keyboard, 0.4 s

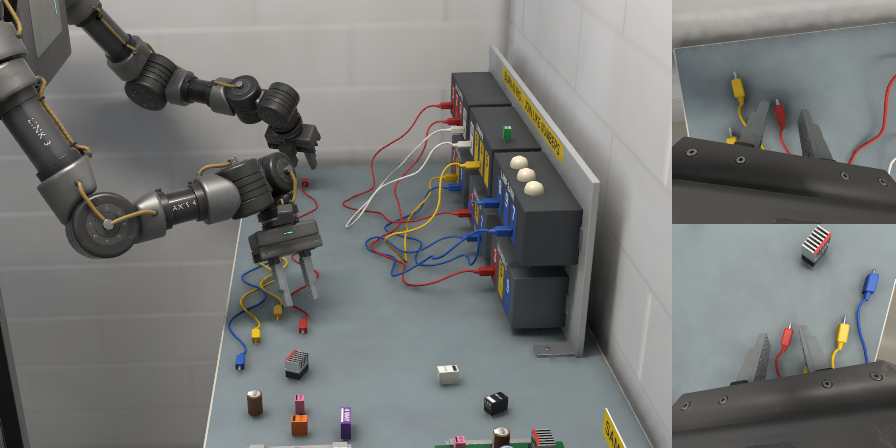R -75 752 1390, 24 85 -47, -89 0 -46, 37. L -89 753 2038, 21 82 53, 93 0 -37, 37. Base. Camera 813, -1 41 91, 100 2 0

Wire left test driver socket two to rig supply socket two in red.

R> f10 L> f10 w1
